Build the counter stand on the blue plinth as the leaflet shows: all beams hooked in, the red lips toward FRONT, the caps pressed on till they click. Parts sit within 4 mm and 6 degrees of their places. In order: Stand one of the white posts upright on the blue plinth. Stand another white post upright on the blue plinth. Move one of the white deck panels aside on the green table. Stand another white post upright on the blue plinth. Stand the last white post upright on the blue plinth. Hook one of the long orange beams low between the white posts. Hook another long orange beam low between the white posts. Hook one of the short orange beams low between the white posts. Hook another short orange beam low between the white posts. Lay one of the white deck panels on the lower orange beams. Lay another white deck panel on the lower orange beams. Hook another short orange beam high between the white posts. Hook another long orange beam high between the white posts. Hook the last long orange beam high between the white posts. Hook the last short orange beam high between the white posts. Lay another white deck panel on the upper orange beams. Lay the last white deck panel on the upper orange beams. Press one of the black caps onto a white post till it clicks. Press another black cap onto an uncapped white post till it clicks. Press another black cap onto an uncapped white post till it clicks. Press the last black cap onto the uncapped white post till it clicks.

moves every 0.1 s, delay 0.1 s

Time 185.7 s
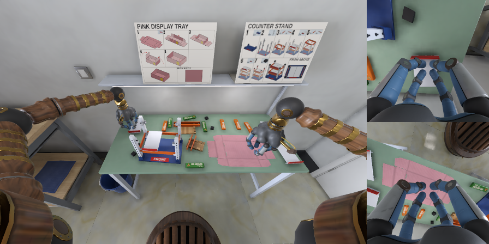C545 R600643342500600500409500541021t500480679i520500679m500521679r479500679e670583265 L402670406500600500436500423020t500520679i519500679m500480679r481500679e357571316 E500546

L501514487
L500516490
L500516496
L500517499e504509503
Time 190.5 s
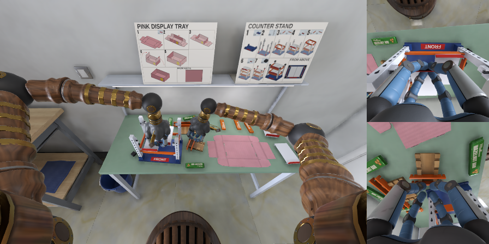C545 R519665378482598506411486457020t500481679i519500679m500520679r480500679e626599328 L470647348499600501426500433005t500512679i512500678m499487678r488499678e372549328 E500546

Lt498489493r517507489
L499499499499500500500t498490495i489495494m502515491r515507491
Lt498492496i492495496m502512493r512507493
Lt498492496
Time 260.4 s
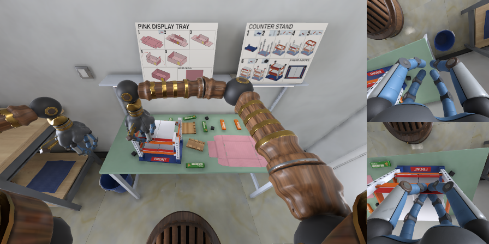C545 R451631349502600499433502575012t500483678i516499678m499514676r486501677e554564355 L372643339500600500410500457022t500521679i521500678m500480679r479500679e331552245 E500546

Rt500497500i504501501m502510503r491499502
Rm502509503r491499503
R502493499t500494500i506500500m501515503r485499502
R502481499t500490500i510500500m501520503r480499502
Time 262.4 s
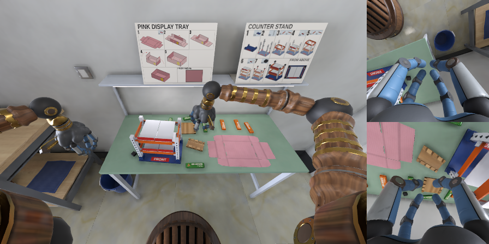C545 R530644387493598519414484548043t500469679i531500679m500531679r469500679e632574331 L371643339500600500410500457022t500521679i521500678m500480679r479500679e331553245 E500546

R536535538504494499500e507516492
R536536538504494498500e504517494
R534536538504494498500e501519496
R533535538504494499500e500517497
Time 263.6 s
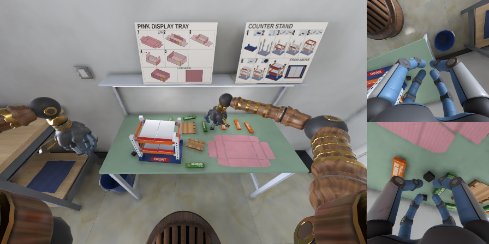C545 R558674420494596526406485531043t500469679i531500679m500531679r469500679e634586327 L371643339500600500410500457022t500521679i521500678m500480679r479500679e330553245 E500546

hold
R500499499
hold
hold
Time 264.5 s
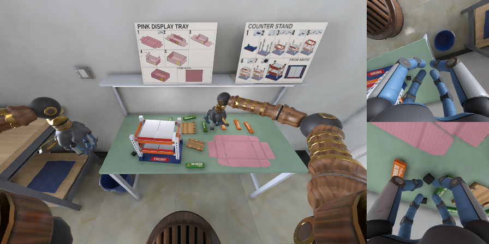C545 R559677419499599516405493532043t500469679i531500679m500531679r469500679e628586332 L371643339500600500410499457022t500521679i521500678m500480679r479500679e330553245 E500546

R501509497493500497500
R501510498
R502513499e494505503
R501515499
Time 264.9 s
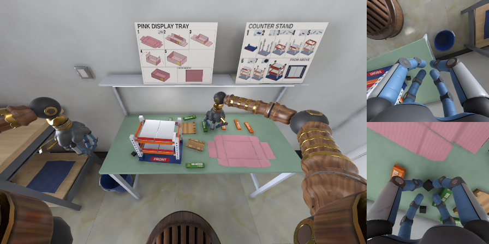C545 R559681417503600508405500532043t500469679i531500679m500531679r469500679e624587334 L371643339500600500410500457022t500521679i521500678m500480679r479500679e331553245 E500546

R501509499
R500503499
Rt500502500i498500500m500498500r503500500
R501500499t500504500i496500501m500496500r505500500
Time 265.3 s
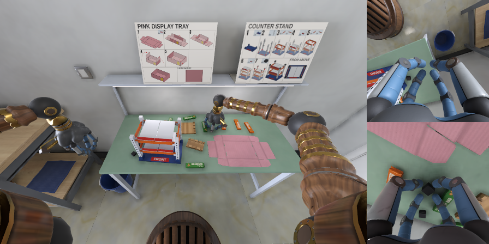C545 R559685418503600508405500532043t500469678i530500678m500531679r469500679e623588335 L371643339500600500410500457022t500521679i521500678m500480679r479500679e331553245 E500546

Rt500504500m500496500r505500500
Rt500504500i496500501m500496500r505500500
Rt500504500i496500500m500496500r505500500
Rt500504500i495500500m500496500r505500500
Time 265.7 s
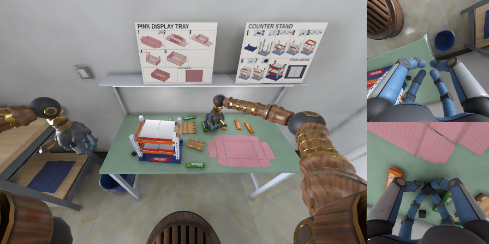C545 R559685418503600508405500532033t500474679i525500679m500527679r474500679e623588335 L371643339500600500410500457022t500521679i521500678m500480679r479500679e331553245 E500546

Rt500504500i495500500m500495500r506500500
Rt500504500i496500500m500495500r506500500
Rt500504500i501500500m500495500r501500499
Rt500501499i498500499m500499499r504500498
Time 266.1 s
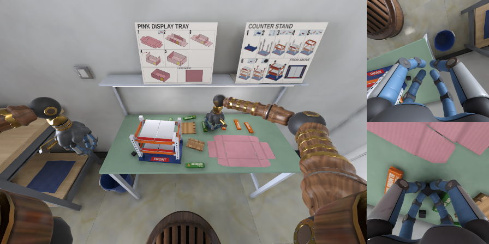C545 R559685418503600508405500532025t500478679i521500679m500522679r478500680e623588335 L371643339500600500410500457022t500521679i521500678m500480679r479500679e331553245 E500546

Rt500505497i491500496m500493496r510500495
Rt500509495i485500493m500486493r517500492
Rt500512494i481500490m500482490r520500489
Rm500483491
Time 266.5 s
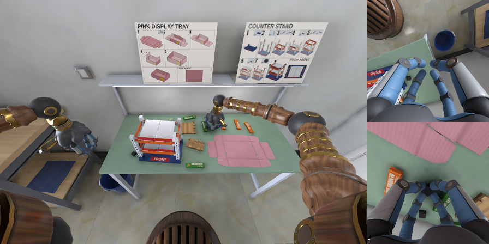C545 R559685418503600508405500532022t500479678i520500678m500520678r479500679e623588335 L371643339500600500410500457022t500521679i521500678m500480679r479500679e331553245 E500546

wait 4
R501500499
R502500499
hold
hold
hold
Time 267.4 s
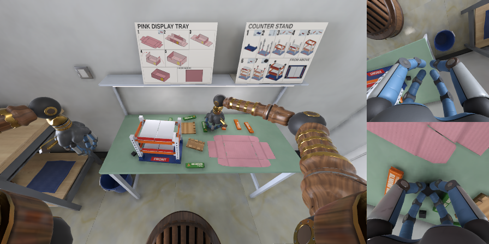C545 R560685418503600508405500532022t500479678i520500678m500520678r479500679e623588334 L371643339500600500410500457022t500521679i521500678m500480679r479500679e331553245 E500546

R497485495502500500500 L511506505500498499500t500505500i506500500m500494500r494500500
R491470490503499500500 L522513512500496499500t500510500i510500500m500489500r490500500e501510527
R480460482504497500500 L531520519499494499500e503514541
R469456475504496500500 L537524522499493499500e505518546
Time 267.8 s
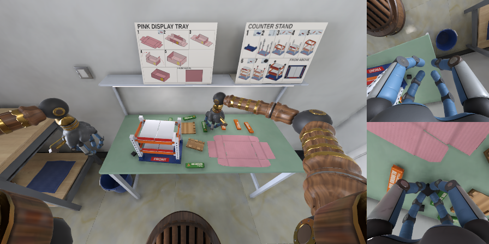C545 R555674413502599512405499530022t500479678i520500678m500520678r479500679e627583333 L379649345501600499413500451038t500529679i528500678m500471679r472500679e331557254 E500546

R463453475502495500500e495474507 L541526524499493498500e509522548
R460452477499495500500e487473512 L542527524499492498500e512523548
R459451479498495500500e483473514 L542527525499492498500
R460451480497495500500 L542527525499492499500
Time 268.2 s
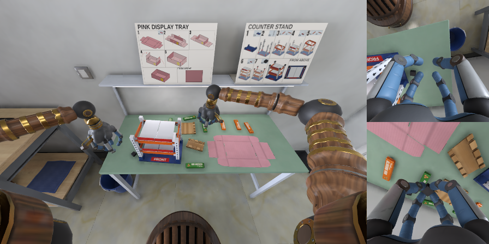C545 R538654403502599515403498523022t500479678i520500678m500520678r479500679e624571337 L397661356504600496419502441042t500531679i530500678m500469679r469500679e335567275 E500546

R460450480497494500500 L541525524499493499500
R460451480498494500500e475476515 L539524522500493498500e519524539
R459453479498495500500e472475515 L531520517500494499500e517517532
R456455479497495500500e469478515 L522513512500496499500
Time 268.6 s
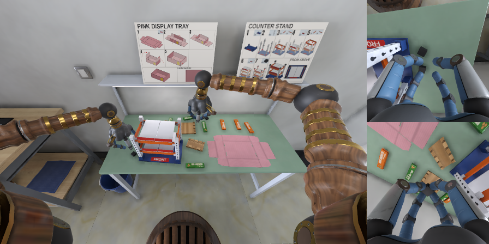C545 R520633394501599512401500515022t500479678i520500678m500520678r479500679e614560342 L413672366506600495426501433042t500531679i530500678m500469679r469500679e342576292 E500546

R452462478497494500500e464484516 L512506506
R450471477498495500500e460487516 L504501501
R456484479499496500500e465493513
R467494484499497500500e471498510
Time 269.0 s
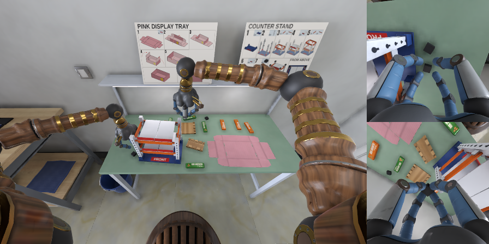C545 R499620384501600510400500508022t500479678i520500678m500520678r479500679e599553348 L416674368507600495427502432042t500531679i530500678m500469679r469500679e344578295 E500546

R484498491499498501500
R496499497
hold
Rt500511494i482499490r518500491
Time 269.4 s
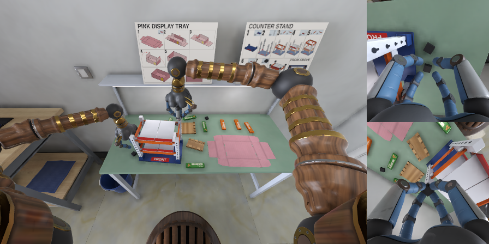C545 R494620382500600509400500506022t500479678i520500678m500520678r479500679e595553349 L416674368507600495427502432042t500531679i530500678m500469679r469500679e344578295 E500546

L500500497
R501502499 L497504487
R501504499 L495508477
R501505498 L498509474
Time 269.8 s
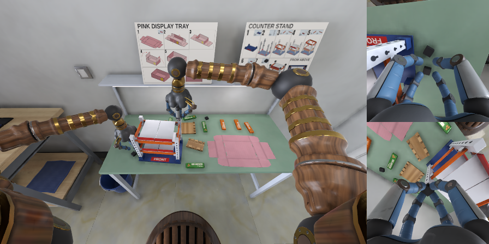C545 R494621382500600509400500506022t500479678i520500678m500520678r479500679e595553349 L415676362507600495427502432042t500531679i530500678m500469679r469500679e342579290 E500546

R501505498 L503509476
R502506499 L504510486
R501506500 L502511495
R501506500 L501513499e503507504
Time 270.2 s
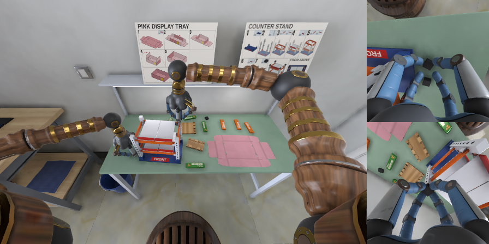C545 R494624383500600509400500506022t500479678i520500678m500520678r479500679e595555350 L415681357507600495427502432042t500531679i531500678m500469679r469500679e341582287 E500546

R501505499 L501515499e504508505
R501502498 L501509499e503505504
R501500498
Lr498499501
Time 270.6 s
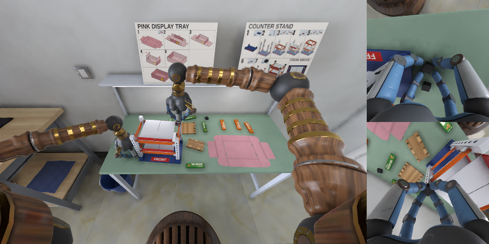C545 R494625382500600509400500506022t500479678i520500678m500520678r479500679e595556350 L416685357507600495427502432042t500531679i531500678m500469679r471500678e342583288 E500546

Lt500497500i498500500m500503500r501500501
Lt500495500i496500501m500505500r503500501
Lt500495500m500505500r504500501
Lt500495500i495500500m500506500r504500500
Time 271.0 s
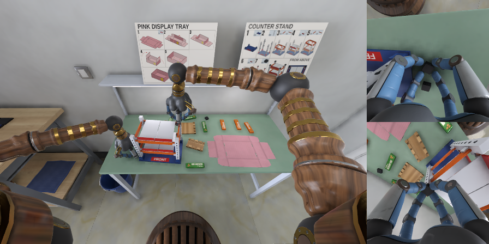C545 R494625383500600509400500506022t500479678i520500678m500520678r479500679e595556350 L415685357507600496427502432034t500526679i528500679m500473679r473500679e341583288 E500546

Lt500495500i494500500m500506500r504500501
Lt500495500i494500500m500506500r504500501
L501500499t500495500i494500500m500506500r504500501
Lt500499500i497499499m500503499r501500500
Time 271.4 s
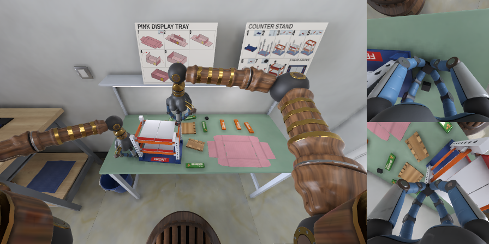C545 R494625383500600509400500506022t500479678i520500678m500520678r479500679e595556350 L415685357507600496427502432025t500522680i523501680m500477680r478500679e341583288 E500546

Lt500494497i491499495m500509495r507500496
Lt500490494i485500491m500515491r513500492
Lt500487492i481500489m500519489r517500490
Lt500488493i483500490m499518490
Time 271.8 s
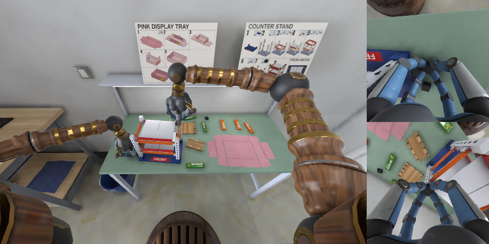C545 R494625383500600509400500506022t500479678i520500678m500520678r479500679e595556350 L416685357507600495427502432022t500521679i521501679m501479679r479500678e342584288 E500546

Li483499491
hold
Rr518499490
hold
R501502499
R501506499
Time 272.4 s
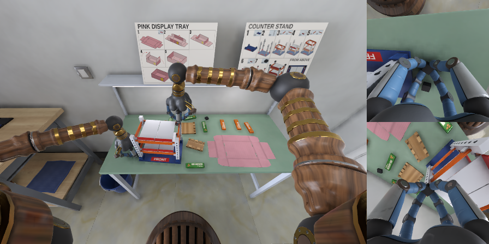C545 R494626383500600509400500506022t500479678i520500678m500520678r479500679e595557350 L416685357507600495427502432022t500520678i521501679m501479679r479500678e342584288 E500546

R501507499
R501509499
R501509499
Ri483500491r520501489
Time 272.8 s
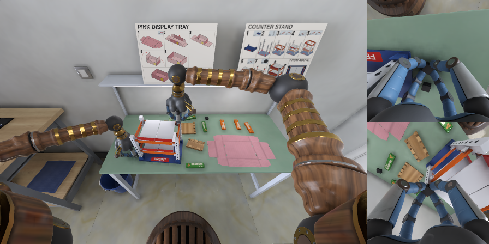C545 R494627383500600509400499506021t500480678i520500678m499520678r479500679e595557350 L416685357508600495427502432022t500520678i521501679m501479679r479500678e342584288 E500546

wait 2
R502504499
R502500499
R501497499
R501494499e498493500 Lm498518490r515502492
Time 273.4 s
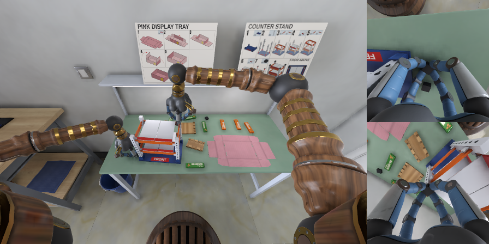C545 R494626383500600509400500506022t500480678i520500678m500520678r479500679e595557350 L416685357507600495427502432022t500520678i521501679m501479679r479500678e342584288 E500546

R501494499e498493500
Re497499501
hold
hold
R501500499
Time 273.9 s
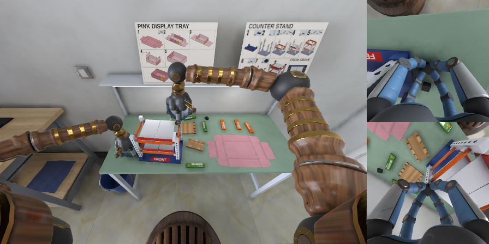C545 R494625382500600509400500506022t500480678i520500678m500521678r479500679e595555349 L416685356507600495427502432022t500520678i521501679m500479679r479500678e342584288 E500546

R501501498t500508496i486500493m500487493r515500493
Rt500503499i495500498m500496498r505500498
Rt500499500i501500500m500501500r499500500
Ri501500500m500501500
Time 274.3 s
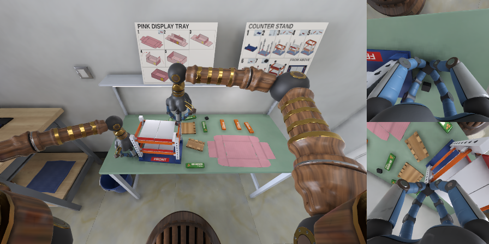C545 R494626382500600509400500506023t500479679i521500679m500521679r478500680e595556349 L416685356507600495427502432022t500520678i521501679m500479679r479500678e342584288 E500546

Rt500498499i502500499m500501499r499500499
Rt500498499i502500499m500502499r498500499
Rt500497499i503500499m500503499r497500499
Rt500499500i502500500m500502500r498500500
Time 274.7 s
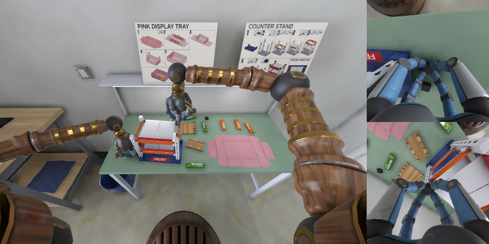C545 R494625382500600509400500506028t500476678i523500678m500523678r476500679e595556350 L416685356507600495427502432022t500520678i521501679m500479679r479500678e342584288 E500546

R502498499i502500500r498500500 L500497499
R502487499t500499501i501500501m500501501 L498485499500499500500
R506476497500501500500i501500501 L495470498500497499500
R523481490499502500500 L489456494500493497500
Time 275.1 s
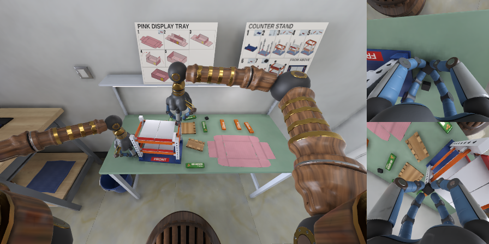C546 R495622382500600509400500506031t500475678i525500679m500526679r474500679e596553349 L415681356508600495428502431022t500520678i521501679m500479679r479500678e340580285 E500546

R542493482499504500500e536498486 L486448491500489495500e487476474
R554504478499505500500e548502480 L491443488499487497500e488471478
R558510478498505501500e551506475 L498440487499485499500e494469483
R559514478498506501500 L503440488499484500500
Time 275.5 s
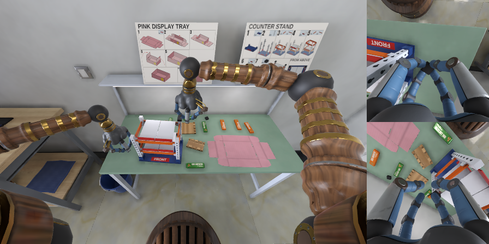C545 R513620375500600508401499512032t500474678i526500679m500526679r474500679e617553340 L410658353513599497441506420022t500520678i521501679m500479679r479500678e335568275 E500546

R558515477498506500500 L506440489499484501500e500465495
R557516477498506500500 L512441491498483501500e503462502
R557515477498506500500 L519444493498482501500e506463508
R558515476498505500500 L532453497499480501500e511466520
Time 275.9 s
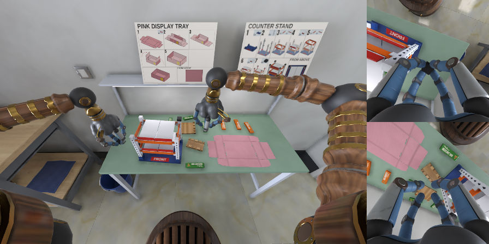C545 R538627366500600506402498521032t500474679i526500679m500526679r474500679e639558324 L413632349512599500463504407022t500520678i521501679m500479679r479500678e335551273 E500546

R558515476498505500500 L541464500499479502500e517468532
R558515477498506499500 L541481501499483502500e518477535
R558515478498506499500 L533495501499488501500e515488530
R557515477498506500500 L518500500499493500500
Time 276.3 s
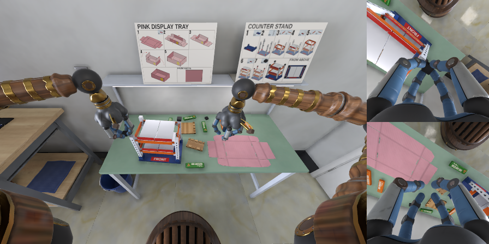C545 R563633356500600504404499530032t500474679i526500679m500526679r474500679e657563302 L429620349508600502490502401022t500520678i521501679m500479679r479500678e341540286 E500546

R556514476498505500500e529508443
R555514476498505499500e524505446
R552513478498506499500e518504449
R543511482499505499500
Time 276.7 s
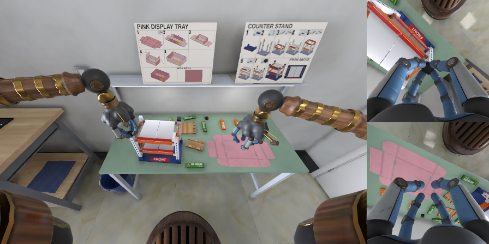C545 R589640347499600501407499537032t500474679i526500679m500526679r474500679e669566276 L432620349508600501494502400022t500520678i521501679m500479679r479500678e342540287 E500546

R532508487499503499500 L500500500
R517504493
hold
hold
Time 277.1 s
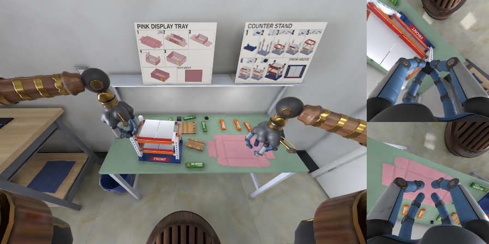C545 R600643343500600500409500541032t500474679i526500679m500526679r474500679e671567266 L432620350508600501494502400022t500520678i521501679m500479679r479500678e342540287 E500546

hold
hold
hold
hold
